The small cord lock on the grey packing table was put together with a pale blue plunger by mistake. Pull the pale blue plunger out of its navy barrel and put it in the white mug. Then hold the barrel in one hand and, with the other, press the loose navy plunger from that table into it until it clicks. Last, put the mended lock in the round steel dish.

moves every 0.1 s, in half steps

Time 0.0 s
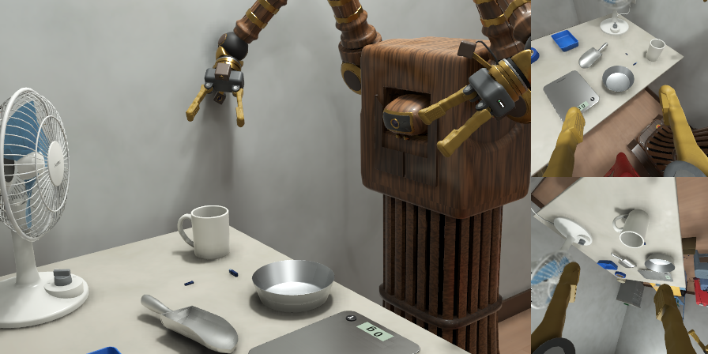C516 R471578620481567428598512486100e541490655 L570567524421560511494475597100e602488578

R504500501 L503498503
R503504503 L504504501
R503518503e473534488 L504518501e482528485
R502536501e473552488 L503538500e481546482
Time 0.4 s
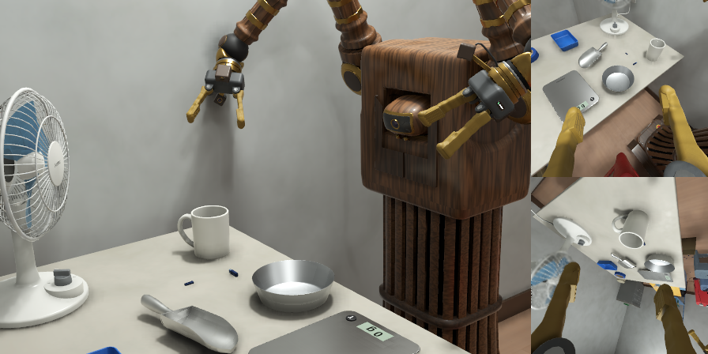C516 R471580620481567428598512486100e541491655 L570569524421560511494475597100e602488578

R502550501e475566489 L502550501e482562485
R502548501e478568489 L503550503e483564489
R503538503e481558489 L504536501e483554489
L504520501
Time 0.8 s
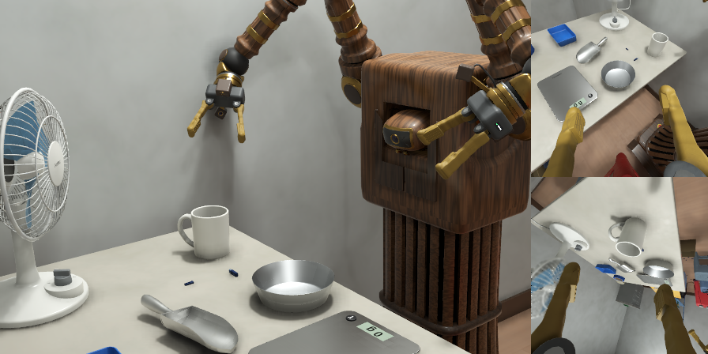C516 R471587620482567428598512486100e541499655 L570576524421560511494474596100e602496578

R503506503
hold
hold
R504500501498504496493 L489504488503486505492
R507500498498510490486 L472510471508472512484
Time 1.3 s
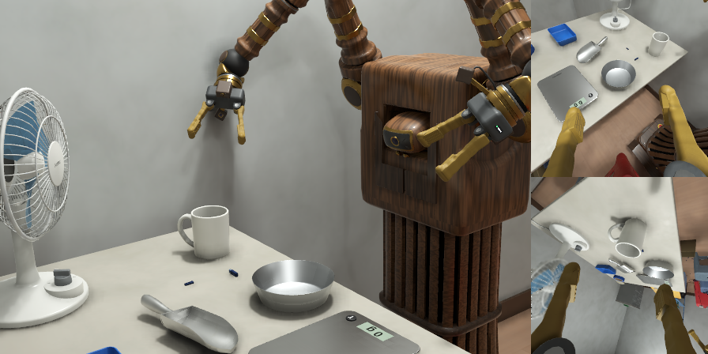C516 R471588620481567428598512485099e541500655 L569577523420560510492474596100e601498578

R512502495496518481500 L447520448519454518500
R516502490493526471492 L430528431529440522487
R522504487490538460500 L413534426543430523500
R524504484487546450493 L401538432553426524491
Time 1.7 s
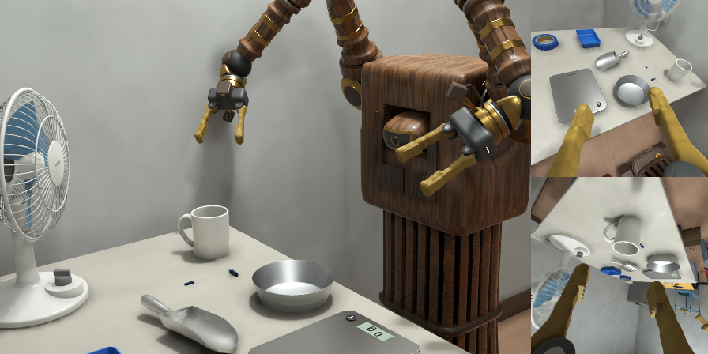C516 R473589619481567428596497472079e543500654 L558582513414551493469459586076e597501573

R525506482485556440500 L390542457562426526500
R527506481483562433493 L387544485567428526491e459530486
R528506482481566429500 L387544519572430524500e478516492
R527506484480566428493 L393540546574434524492e492508494
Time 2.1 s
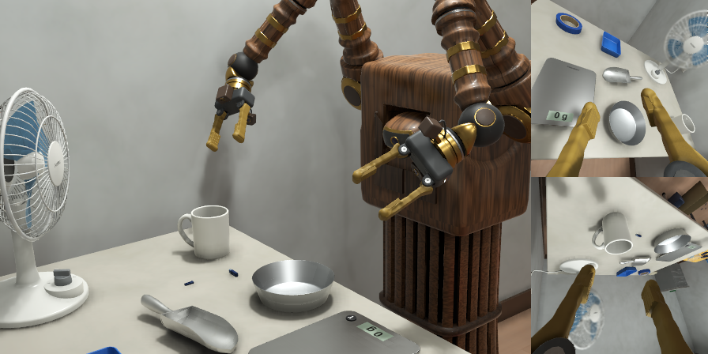C516 R477590616481567428578466448065e546500652 L542588508414545477450432553059e592504571

R526504485480566428500 L399536564577436523500e486510501
R522504487481566426492 L404536573582440524491e474518506
R516502490481568426500 L410534576582442524500e465524504
R514502493481568426493 L414534574582444527492e465526492
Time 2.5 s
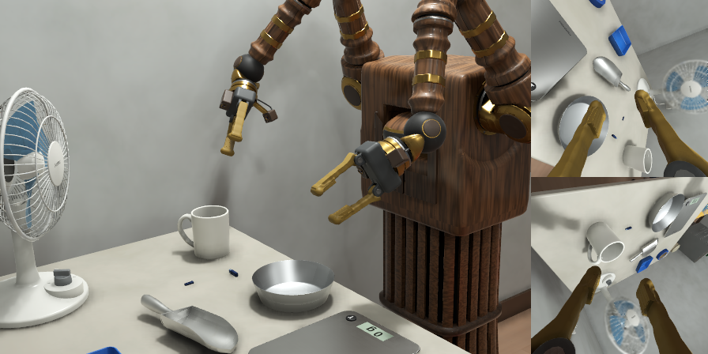C516 R481591613481567428527433431051e548500652 L523595518419547466453412492043e590504575

R510502498481568426500 L418532569580446529500e466530479
R506500500481566426493 L420530566579446530491e463534476
R504498501481566426500 L426528563578446532500
R502498501480566428493 L430526561578444532491
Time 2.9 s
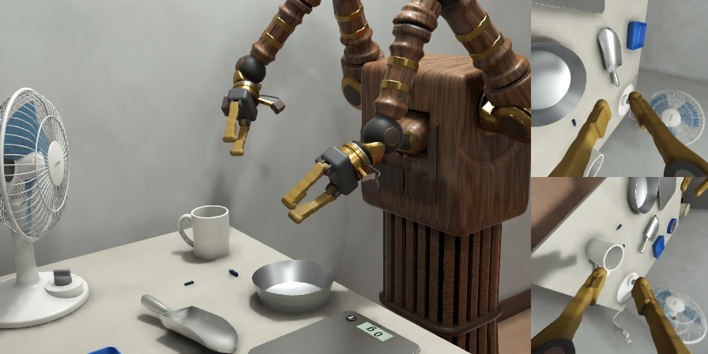C516 R482591612482567428470426440037e547499654 L509601529422550463478422442026e587507575

R503498503483568428500 L433526558577444533500e455544473
R502498501483568428500 L436524554575442535500e455546470
R502498501483568428500 L440524549572440535500e455550460
R503498500481568426500 L446524546571436534500e454552464
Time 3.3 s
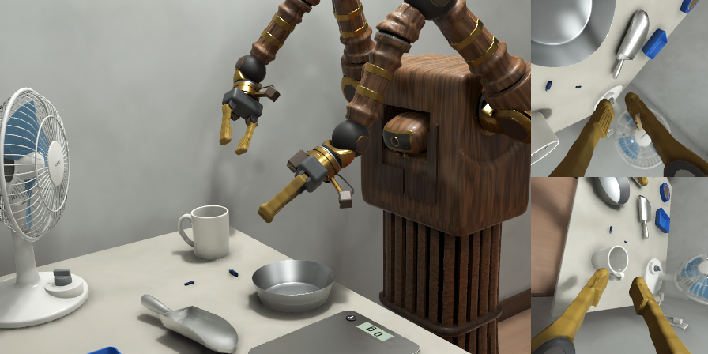C516 R481591612481567428424444468031e547498656 L498605538425552459516454413018e582512573

R503498503481568426500 L451524542569434532500e455556460
R503498503481566426500 L459526539568432531500e455558467
R503498503480566428500 L465528536566430527500e454564461
R503500503480568428500 L470530532564426523500e455566470
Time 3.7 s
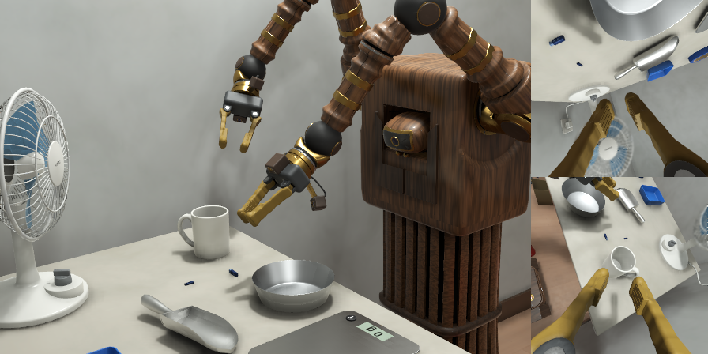C516 R482591612481567428402480506031e546498658 L490610545433557453554495416018e577518568

R503500503481568426500 L475532529564424520500
R502498501481568426500 L481534526564422515500
R502498501481566426500 L487534525563422509500
R502498501481566426500 L491534523563424503500
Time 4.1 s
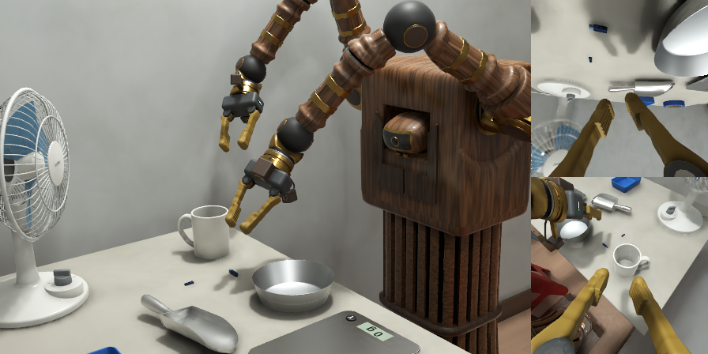C516 R481591612481566428410517539031e545497660 L485614548446567449581524446018e571526566

R504498501481566426500 L499534520562426498500
R504498501483566428500 L503534518560430493500
R503498503483564430500 L504530517559434489500
R502498501485558437500 L506526515557440485500
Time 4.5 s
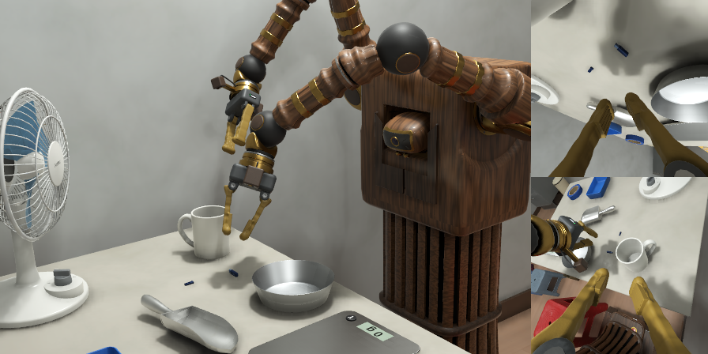C516 R482591612482567428451557565031e545497661 L484621552471586459595533501018e568535560

R502498501486548449500 L506522515553448484500
R503498503490538460500 L507520514550454482500
R503498503494524474500 L508518512544460482500
R503500503 L508514512541466482500
